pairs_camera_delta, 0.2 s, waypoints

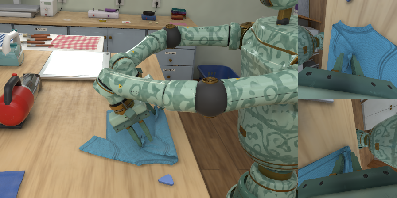R 30 36 1255, 59 72 37, 80 -58 -16, 22. L -14 123 1036, 45 80 40, -88 46 9, 24. Base. Camera 1433, 6 -92 -40

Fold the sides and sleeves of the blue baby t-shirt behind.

R: position x=+3 y=-3 z=-1 rotation rx=+0.1 ry=+0.0 rz=+0.1 grip=+4 | L: position x=+3 y=-2 z=-1 rotation rx=+0.0 ry=-0.1 rz=+0.2 grip=+5 | base forward=+0 left=+0 turn_left=+0.0
